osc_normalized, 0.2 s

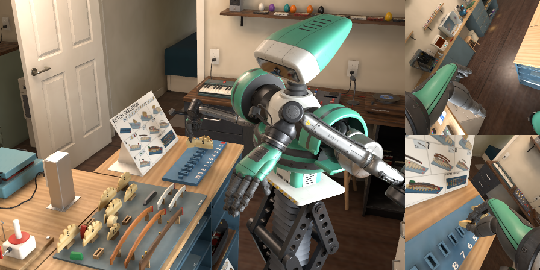R 47 -717 136, 1 0 -100, -36 -93 0, 1, tips 15 38 125, 23 53 126, 6 55 125, -10 43 56, -22 42 51. L 370 335 486, -1 0 -100, -99 -16 1, 96, tips 15 12 123, 21 -106 124, 4 -106 125, -12 -107 122, -28 -104 102. Base. Camera 864 1126 1074, -39 -82 -42, -90 43 -1

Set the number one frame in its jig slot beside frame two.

[-0.238, -0.191, 0.025, 0.012, 0.000, -0.167, 1.00, 0.000, 0.000, 0.000, 0.000, 0.000, 0.000, 0.000, 0.000, 0.000, 0.000, 0.000, 0.000, 0.000, 0.000, 0.000, 0.000, 0.000, 0.000, 0.000, 0.000, 0.000, -1.00, 0.000, 0.000, 0.000, 0.000, 0.000, 0.000, 0.000, 0.000, 0.000, 0.000, 0.000, 0.000, 0.000, 0.000, 0.000, 0.000, 0.000, 0.000]
